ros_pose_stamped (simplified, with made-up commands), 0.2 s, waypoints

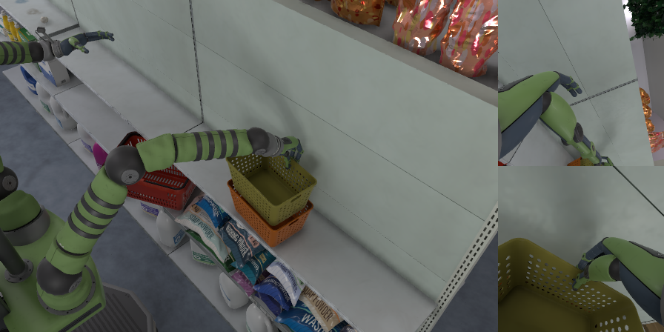R 822 -403 596, 20 -3 -98, 98 -8 20, 0, tips 16 35 147, 24 48 144, 6 49 144. L 592 376 807, 39 -91 11, -92 -38 10, 118, tips 15 27 141, 23 -110 144, 6 -110 144. Camera 28 -1091 1658, 46 52 -72, 74 -67 -1
right_pose: {position: {x: 0.8222, y: -0.4031, z: 0.5959}, orientation: {x: 0.734, y: 0.672, z: 0.064, w: 0.078}}
right_gripper: {position: 0.0000}
right_thumb: {thumb_x: 0.0157, thumb_y: 0.0347, thumb_z: 0.1467}
right_index: {index_x: 0.0239, index_y: 0.0481, index_z: 0.1441}
right_middle: {middle_x: 0.0063, middle_y: 0.0485, middle_z: 0.1444}
left_pose: {position: {x: 0.5916, y: 0.3759, z: 0.8073}, orientation: {x: 0.574, y: -0.339, z: 0.602, w: 0.439}}
left_gripper: {position: 0.1181}
left_thumb: {thumb_x: 0.0151, thumb_y: 0.0275, thumb_z: 0.1409}
left_index: {index_x: 0.0232, index_y: -0.1102, index_z: 0.1438}
left_middle: {middle_x: 0.0061, middle_y: -0.1103, middle_z: 0.1437}

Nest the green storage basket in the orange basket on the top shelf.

right_pose: {position: {x: 0.8217, y: -0.4028, z: 0.5519}, orientation: {x: 0.734, y: 0.672, z: 0.060, w: 0.074}}
right_thumb: {thumb_x: 0.0181, thumb_y: 0.0502, thumb_z: 0.1450}
right_index: {index_x: 0.0209, index_y: 0.0370, index_z: 0.1388}
right_middle: {middle_x: 0.0058, middle_y: 0.0416, middle_z: 0.1406}
left_pose: {position: {x: 0.5914, y: 0.3758, z: 0.8074}, orientation: {x: 0.574, y: -0.340, z: 0.602, w: 0.439}}
